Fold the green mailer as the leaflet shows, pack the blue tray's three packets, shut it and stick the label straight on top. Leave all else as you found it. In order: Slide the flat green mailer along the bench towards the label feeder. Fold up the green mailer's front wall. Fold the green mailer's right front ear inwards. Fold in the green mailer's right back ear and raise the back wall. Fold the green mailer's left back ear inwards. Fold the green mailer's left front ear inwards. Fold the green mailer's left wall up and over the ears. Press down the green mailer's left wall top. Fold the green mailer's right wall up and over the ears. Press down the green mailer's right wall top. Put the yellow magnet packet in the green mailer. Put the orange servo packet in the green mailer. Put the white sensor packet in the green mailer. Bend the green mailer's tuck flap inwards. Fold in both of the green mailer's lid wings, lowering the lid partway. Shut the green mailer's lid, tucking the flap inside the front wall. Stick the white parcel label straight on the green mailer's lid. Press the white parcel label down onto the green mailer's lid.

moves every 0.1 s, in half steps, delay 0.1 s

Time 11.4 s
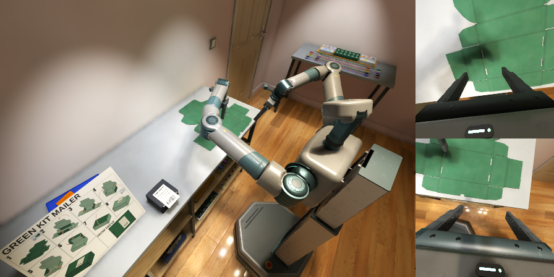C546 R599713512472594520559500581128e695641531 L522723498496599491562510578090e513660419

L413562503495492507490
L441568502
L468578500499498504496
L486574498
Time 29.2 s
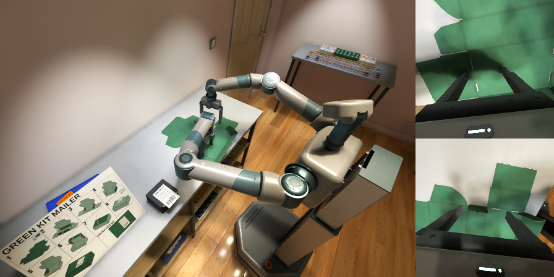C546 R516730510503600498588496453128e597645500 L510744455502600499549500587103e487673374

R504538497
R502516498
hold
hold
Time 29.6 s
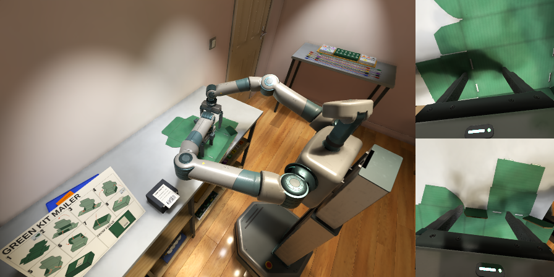C546 R516737509503600498588496453128e597649502 L510744455502600499549500587103e487673374

hold
R507502495 L503530494
R513500492498500498500 L503534494
R520482488495502491500 L503536494
R524460487492502485500
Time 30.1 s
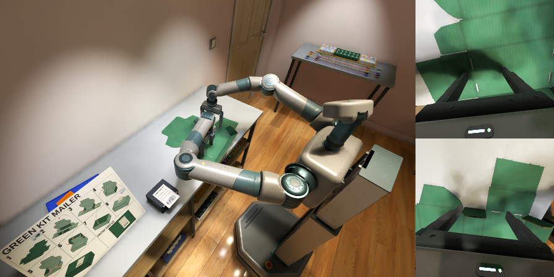C546 R518737508503600498588496453128e598649502 L510744455501600499549500587103e487673374

R531446482488500480500
R538442475488498480500
R548450470
R559460467493500489500 L501536494
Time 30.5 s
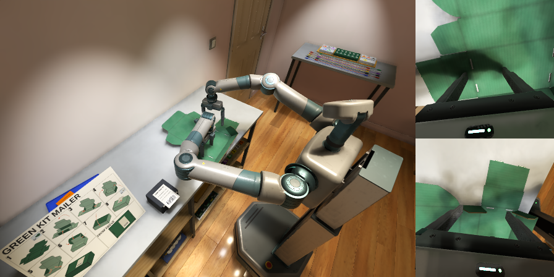C546 R521728506512599494587487453128e597647501 L510744455502600499551500586103e487673374

R565474464
R569488463
R570502459e545468528
R570514461e541474526
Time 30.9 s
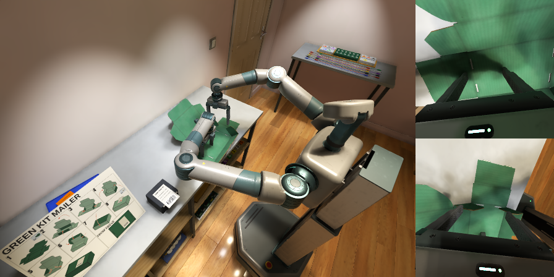C546 R531722501513599493587486453128e604639505 L510744455502600499551500586103e487673374

R552518471
hold
hold
hold
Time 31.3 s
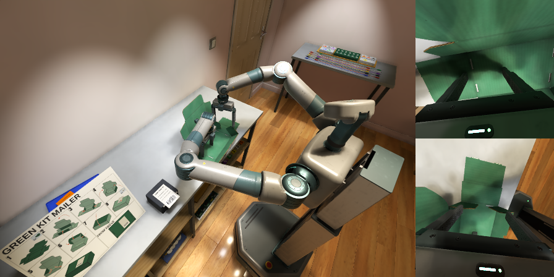C546 R538723497512599493587486453128e611633508 L510744455501600499551500586103e487673374

hold
R515522490498502498500
R526528483502504502500
R529534482507504511500
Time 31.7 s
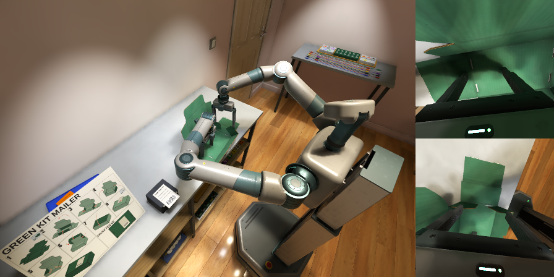C546 R539723496512599493587487452127e611633509 L510744455501600499551500586103e487673374

R522534487508504515500
R504526499508502515500
R489518507505502511500
R476516515505500509500
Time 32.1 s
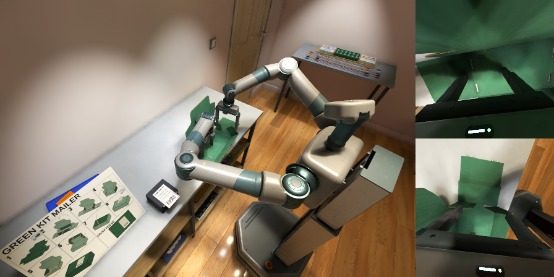C546 R542725494503600498587497450128e617629511 L510744455501600499551500586103e487673374

R472518516505500509500
R478524513
R487532506501500504491
R494538501
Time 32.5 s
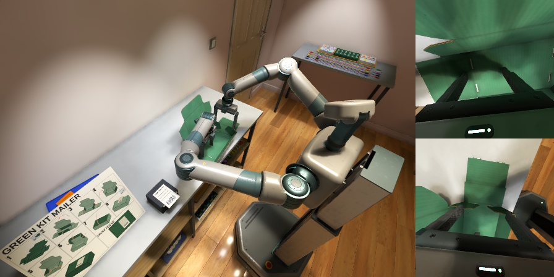C546 R538724496499600500587501450128e617629511 L510744455501600499551500586103e487673374

R498542500498500500468
R500546500498500498500
R500542498498500498479 L501530494
R502544498 L501506494
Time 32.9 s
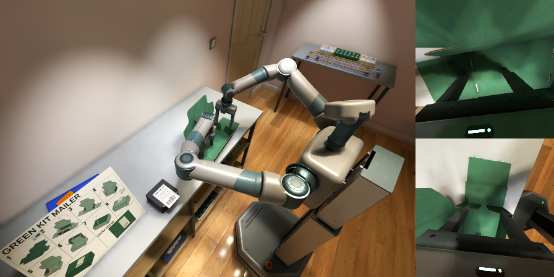C546 R537726497499600500587501450078e616630511 L510744455501600499551500586103e487673374

R502534498500500500488 L499480492501498496500
L491462473511498489500
L482448451524498483487
L472448434533498478500
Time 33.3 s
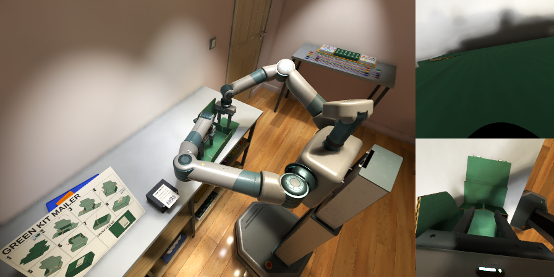C546 R537728497501600499587499450059e616631511 L510741453504600502551496586104e486672372

L465460429537498477461
L453474425537498477500e493516326
Re494510499 L442486422535498476468
L433496423533498476500
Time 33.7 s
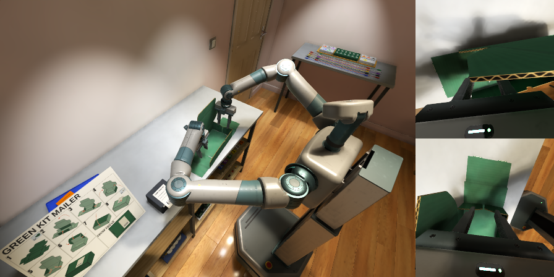C546 R537728497501600500587499450059e616631511 L503735441517596523548472583042e483674345

L433500429531500478471
L442502448522500485500
L456504468
L475502489
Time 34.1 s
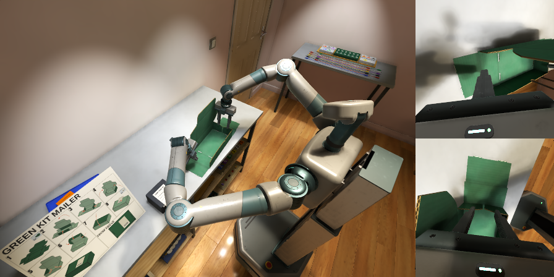C546 R537728497501600500587499450059e615630511 L492734429528588538543453577000e486677320

L488502496
hold
hold
hold
hold
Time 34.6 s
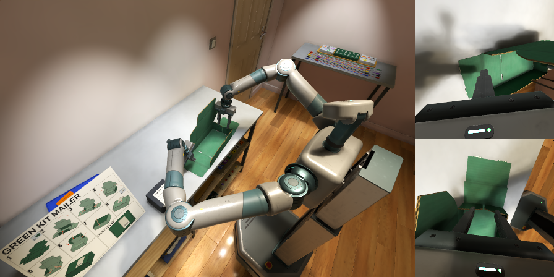C546 R537728497501600500587499450059e615630510 L491735429528588538543453577000e486678319

hold
hold
L501500504
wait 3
L463504519509500493500
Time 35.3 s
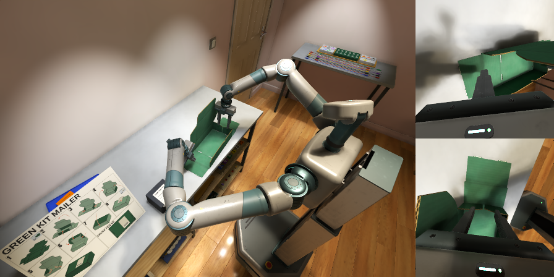C546 R537728496501600500587499450059e615630510 L491735429528588538543453577000e486678320

L426510539516500488500
L407518550518500486500
R500528500500500502506 L414522553513500490500
L445520549
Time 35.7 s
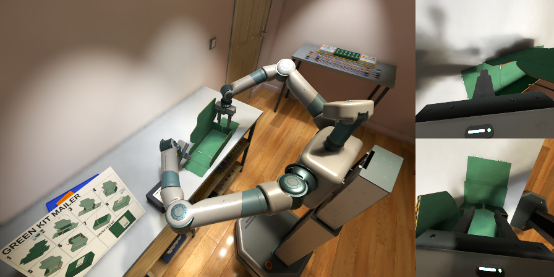C546 R537728496501600500587499450059e615630510 L482736434532584544540446574000e486680323

R502528500 L476518545
L507514541
L526510532
L550506517
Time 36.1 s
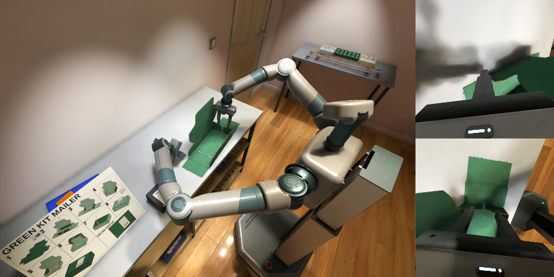C546 R537727497500600501587501450063e616630511 L475739441534582546539443572000e485684331

L566504501499498504500
L581504496500496512500
L593502502501494520500e502482470
L598502519501494524500
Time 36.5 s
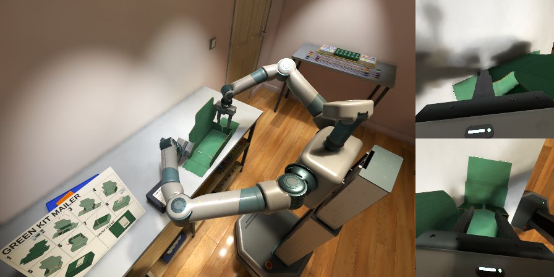C546 R537727497499600501587501450063e616630511 L484740442532583547540444573000e485684329

L596502535501494526500
L586506554501494524500
L570506566499496524500
L547506571499496522500
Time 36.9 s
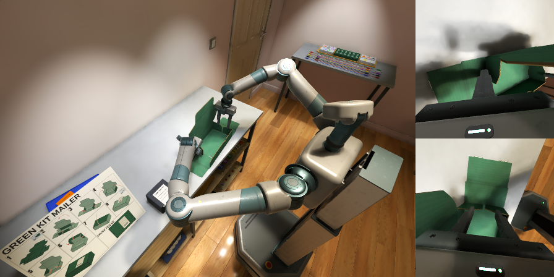C546 R537727497499600501587501450063e616630511 L500741447517586548545450574000e485681330

L525502572497496522500
L496500578497494524500
L477496584496492528500
L477496566497494522500
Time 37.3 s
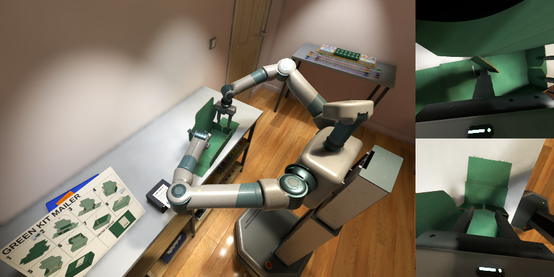C546 R537727497499600501587501450063e616630511 L505741458505588547549457576000e483681344

L490496533
L511502477
L529504433500500500500
L528506407498504488500
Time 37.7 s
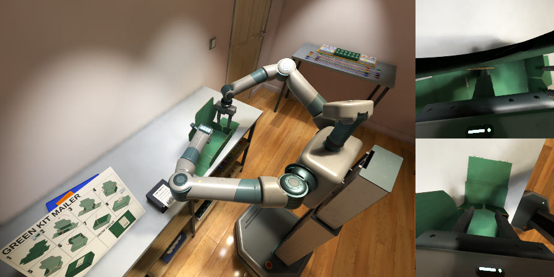C546 R537727497499600501586501450063e616630510 L503741464495589546551463578000e484680350

L519500400495506475500e499492397
L506490394494506471500
L499482385491506477500
L496472374489504491500
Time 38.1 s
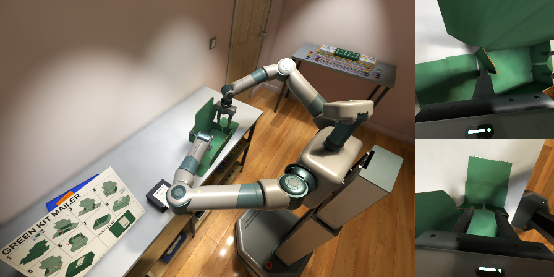C546 R537727497499600501586501450063e616630511 L506741449505590544549459577000e484679337

L497470370488500500500
L505474384487498506500
L519484402489498507500
L539498416489500507500
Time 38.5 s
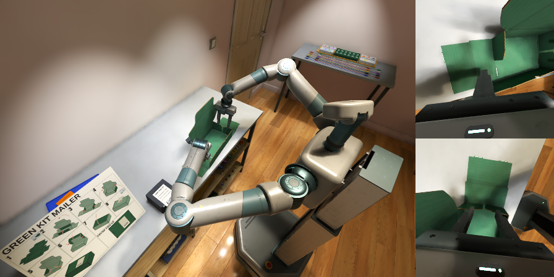C546 R537727497499600501586501450063e616630511 L506737429507592539548462579000e486676319

L558506425491500507500
L564512444493500505500e509494481
L558512471
L544512504
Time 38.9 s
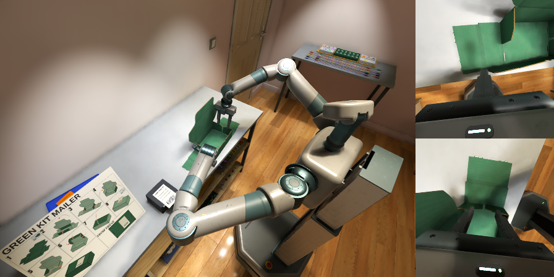C546 R537727497499600501586501450063e616630511 L514737416504594535549468581000e489675311

L528510530
L504508547
L481504556
L461502569504500497500
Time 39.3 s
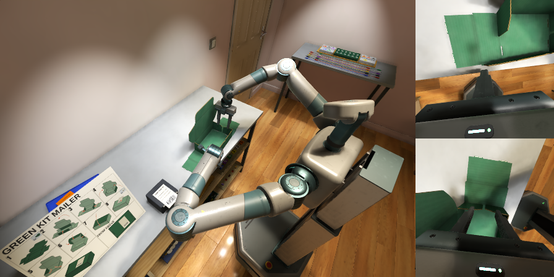C546 R537727497499600501586501450063e616630511 L519739419503594534549469581000e486675318

L453500583509500495500
L457500597513502494500
L470498607513502494500e488510563
L491496602509502495500
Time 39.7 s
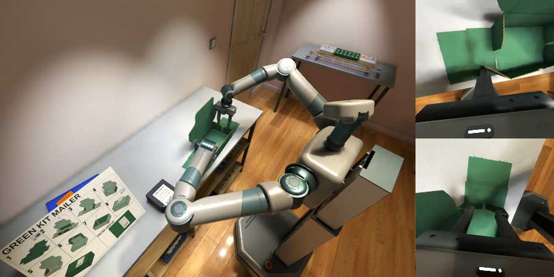C546 R537727497499600501586501450063e616630511 L512739430506593537549465580000e485677324

L512494590505500495500
L535494575501500496500
L552496561497500496500
L575496540491502491500
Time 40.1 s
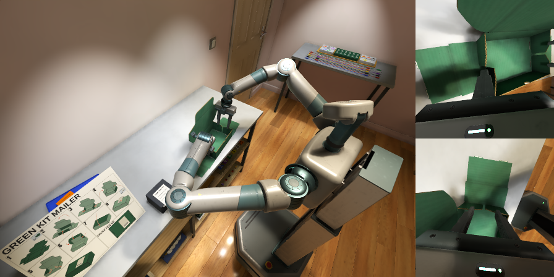C546 R537727497499600501586501450063e616630511 L512738445510591540548461578000e484678337

L590494522489502489500
L574496508491502491500
L538494503495502495500
L480488501
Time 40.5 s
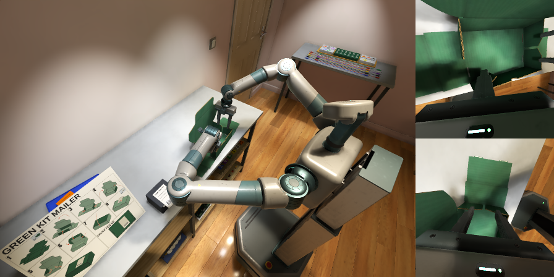C546 R537727497499600501587501450063e616630511 L526738450514593535547462580000e483678349

L438474498
L415456489e497470459
L418440479
L435428471494502503500
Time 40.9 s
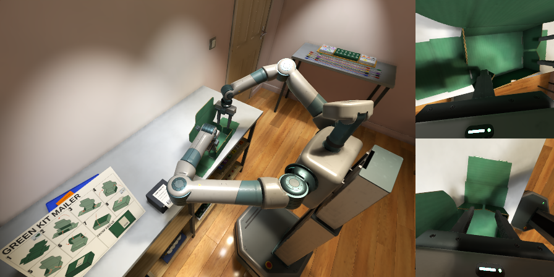C546 R537727497499600501587501450063e616630511 L517733449515593534547463580000e483674344

L450426465487504504500
L461442463483504508500
L462466455483504508500
L450496435479506509500
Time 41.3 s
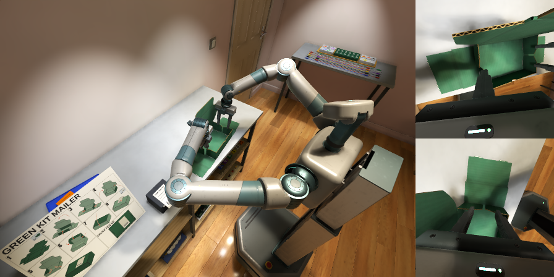C546 R537727497499600501587501450063e616630511 L508722444513595528549469581000e483667342

L435518413474508511500
L427536398472508512500
L427550392472508514500e504502454
L433558392472508514500e504504452
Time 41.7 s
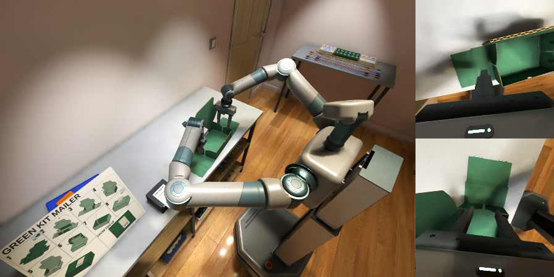C546 R537727497499600501587501450063e616630511 L499724432510598517554481582000e483667337

L439560397472508514500
L451562415478506511500
L462564437
L477558463494502503500
